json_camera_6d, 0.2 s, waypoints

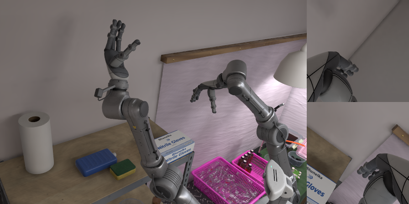R 228 14 1190, -11 87 47, -62 -43 65, 104, tips 9 -10 133, 25 112 135, 7 113 135, -11 113 131. L -87 -211 791, 48 -78 -41, 52 62 -58, 104, tips 9 10 133, 25 -112 135, 6 -113 135, -11 -113 131. Camera 805, 11 -87 -47
{"right": {"position": [0.228, 0.014, 1.190], "rotation": [-0.773, 0.223, -0.594, -0.624, -0.431, 0.651], "gripper": 0.104, "thumb": [0.009, -0.010, 0.133], "index": [0.025, 0.112, 0.135], "middle": [0.007, 0.113, 0.135], "ring": [-0.011, 0.113, 0.131]}, "left": {"position": [-0.087, -0.211, 0.791], "rotation": [-0.711, -0.064, -0.700, 0.519, 0.625, -0.584], "gripper": 0.104, "thumb": [0.009, 0.010, 0.133], "index": [0.025, -0.112, 0.135], "middle": [0.006, -0.113, 0.135], "ring": [-0.011, -0.113, 0.131]}}

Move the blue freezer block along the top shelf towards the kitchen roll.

{"right": {"position": [0.228, 0.014, 1.190], "rotation": [-0.773, 0.222, -0.594, -0.624, -0.432, 0.651], "gripper": 0.104, "thumb": [0.009, -0.010, 0.133], "index": [0.025, 0.112, 0.135], "middle": [0.007, 0.113, 0.135], "ring": [-0.011, 0.113, 0.131]}, "left": {"position": [-0.077, -0.198, 0.797], "rotation": [-0.635, -0.182, -0.751, 0.535, 0.597, -0.598], "gripper": 0.104, "thumb": [0.009, 0.010, 0.133], "index": [0.025, -0.112, 0.135], "middle": [0.006, -0.113, 0.135], "ring": [-0.011, -0.113, 0.131]}}
